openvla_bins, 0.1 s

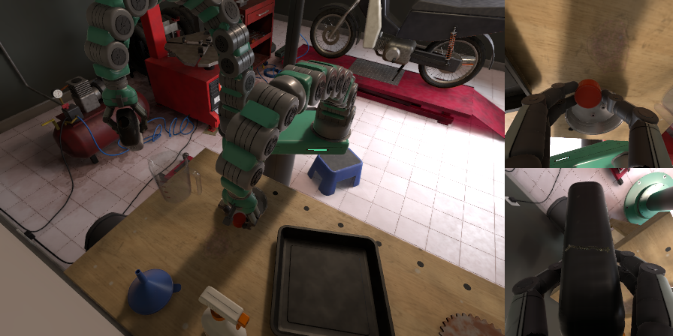R -397 -129 862, -7 73 68, 94 -18 29, 49, tips 0 -33 145, 12 34 147, -12 34 146. L -38 145 764, -5 61 79, -91 -35 21, 30, tips 0 24 145, 12 -23 147, -12 -23 147. Camera 740, 2 -69 -72

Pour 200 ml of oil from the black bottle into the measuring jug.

141 127 135 139 122 125 69 128 128 128 128 128 128 128 128 128 128 128 128 128 128 128 30 128 128 128 128 128 128 128 128 128
